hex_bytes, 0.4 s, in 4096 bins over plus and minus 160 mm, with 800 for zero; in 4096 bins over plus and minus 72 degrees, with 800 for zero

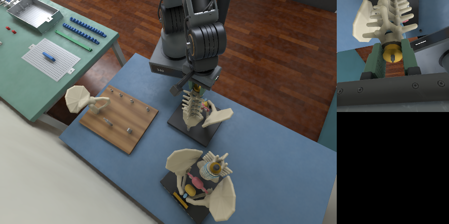R 63 482 303, -1 100 0, -81 -1 59, 29. Base. Camera 868, -7 91 41, 100 7 0

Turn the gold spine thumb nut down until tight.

8007FD7F47FE7F5D43FFF800800800
